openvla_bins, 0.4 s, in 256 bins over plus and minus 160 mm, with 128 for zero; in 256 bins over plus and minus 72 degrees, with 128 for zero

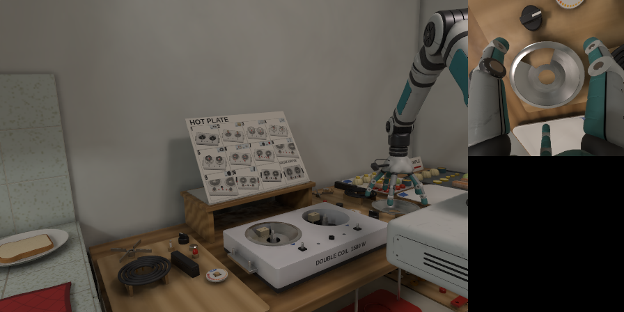R 591 144 1139, 5 98 18, 62 -17 77, 158, tips 0 -96 144, 91 -30 143, 56 78 143, -56 78 143, -91 -29 143. Base. Camera 446, -5 -98 -18

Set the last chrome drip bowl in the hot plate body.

128 130 128 128 128 128 255 128 128 128 128 128 128 128 128 128 128 128 128 128 128 128 128 128 128
